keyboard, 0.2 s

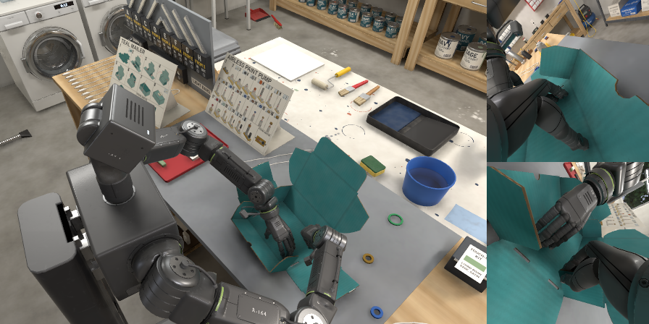R 217 1047 698, 22 97 12, -48 0 87, 0, tips 11 33 103, 17 42 106, 3 42 104, -10 41 102, -23 40 92. L 104 1076 716, 2 100 -1, -59 2 81, 81, tips 12 9 103, 17 -86 105, 3 -89 105, -10 -90 102, -24 -88 86. Base. Camera 1089, 0 69 72, 100 0 0

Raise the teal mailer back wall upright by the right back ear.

R> a2 f5 s1 index -1 0 -2 little -1 0 0 L> r6
